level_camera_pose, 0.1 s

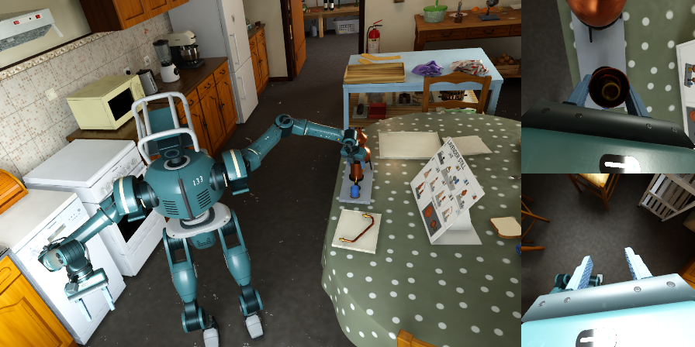R -623 877 655, 18 93 -33, -88 0 -48, 60. L 335 984 1444, 22 93 30, 82 0 -57, 57. Base. Camera 1146, -8 56 83, 99 14 0
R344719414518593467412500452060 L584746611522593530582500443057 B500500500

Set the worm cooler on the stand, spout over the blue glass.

L584747611522593530582499443047
